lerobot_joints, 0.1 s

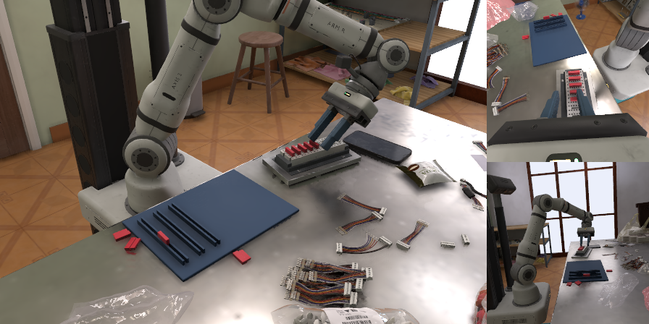R joints -40 21 94 -24 105 -32, 421 186 818, -20 -68 -70, -96 28 0, 34. Torso joints 159. Camera 871 -530 1271, -58 62 -52, 72 69 1
{"j1.pos": -39.9, "j2.pos": 20.5, "j3.pos": 93.5, "j4.pos": -24.2, "j5.pos": 104.9, "j6.pos": -32.0, "grip.pos": 31, "t1.pos": 158.6}

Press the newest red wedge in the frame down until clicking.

{"j1.pos": -39.9, "j2.pos": 21.0, "j3.pos": 94.2, "j4.pos": -24.1, "j5.pos": 103.7, "j6.pos": -31.6, "grip.pos": 31, "t1.pos": 158.2}
